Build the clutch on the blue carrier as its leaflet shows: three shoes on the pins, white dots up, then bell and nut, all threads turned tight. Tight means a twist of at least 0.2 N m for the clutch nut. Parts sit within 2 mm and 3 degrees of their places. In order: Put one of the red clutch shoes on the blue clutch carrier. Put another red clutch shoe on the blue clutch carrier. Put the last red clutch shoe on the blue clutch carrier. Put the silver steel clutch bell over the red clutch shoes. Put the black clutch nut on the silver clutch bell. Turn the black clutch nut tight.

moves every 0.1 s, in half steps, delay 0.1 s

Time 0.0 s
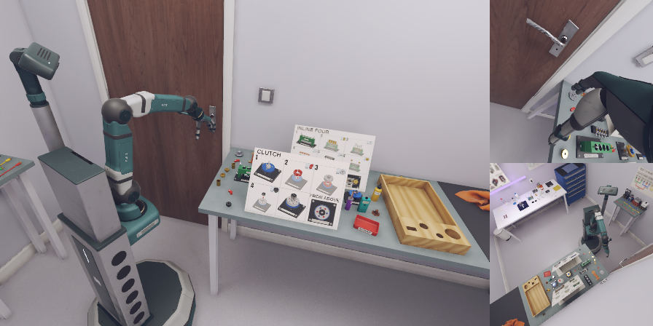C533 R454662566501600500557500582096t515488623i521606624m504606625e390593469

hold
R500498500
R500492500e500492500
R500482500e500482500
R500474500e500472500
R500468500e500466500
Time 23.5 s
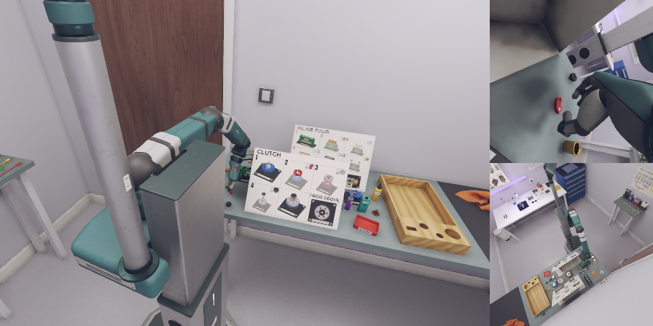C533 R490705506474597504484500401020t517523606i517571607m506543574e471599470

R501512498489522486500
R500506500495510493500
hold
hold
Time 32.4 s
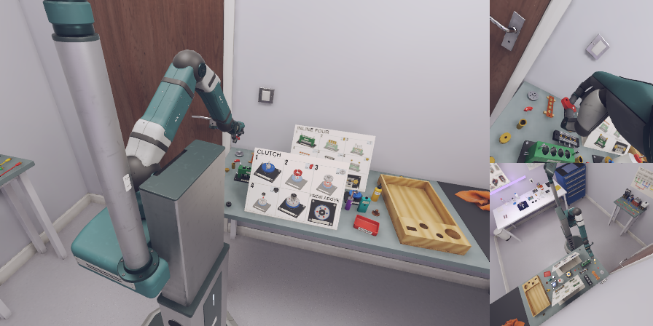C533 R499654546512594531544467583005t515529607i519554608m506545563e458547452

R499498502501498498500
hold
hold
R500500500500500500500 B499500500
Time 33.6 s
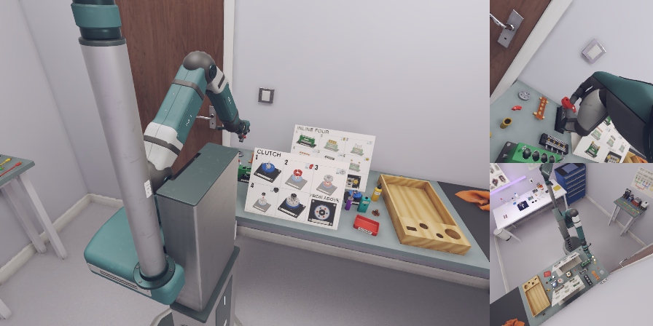C533 R508652543515593533539464585005t516529606i519553608m506545563e468547447

B459500509
B455499510
B451499511
B448499510
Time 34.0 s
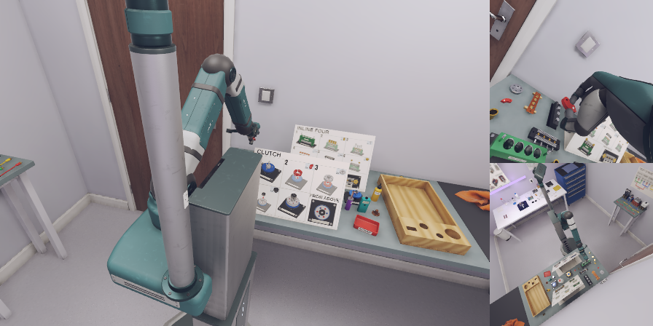C533 R522652538514593533536464586005t516529606i519553608m506545563e488547440

B444499510
B441499512
B439499512
B436499513
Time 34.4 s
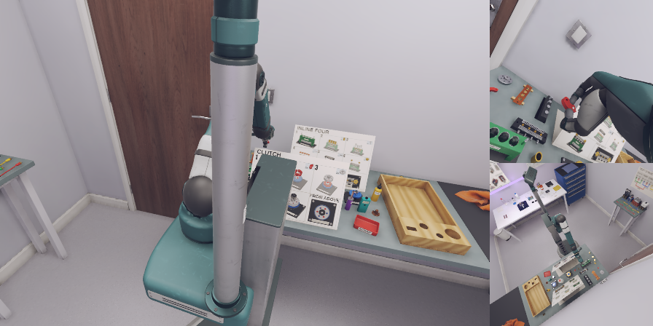C533 R540652532513593534533464587005t516529606i519553608m506545563e510547432

B433499513
B431499514
B430499514
B429499514
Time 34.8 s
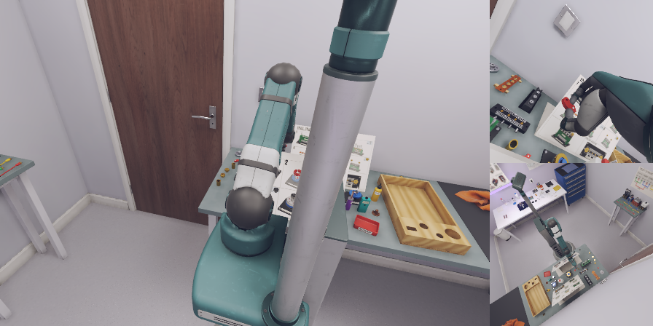C533 R561652525511593534529464589005t516529606i519553608m506545563e536547425

B427499515
B426499515
B426499515
B426499516
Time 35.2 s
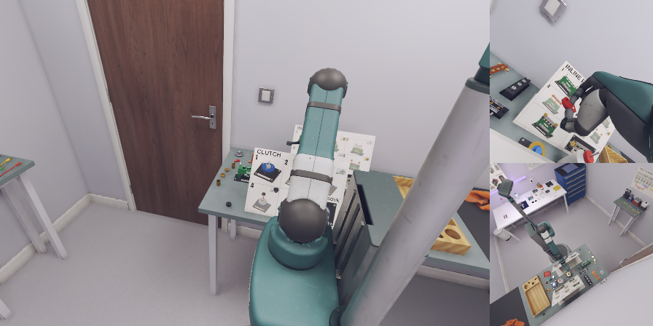C533 R585652519510593535525464590005t516529606i519553608m506545563e564547417

B426499516
B426499515
B427499515
B428499515
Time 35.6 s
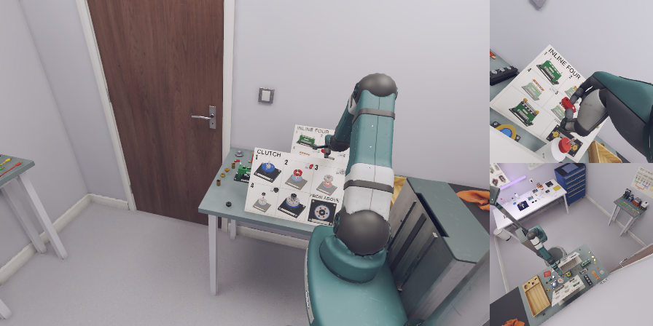C533 R609652514508593535521464591005t516529606i519553608m506545563e594547412

B430499515
B431499514
B433499514
B435499513
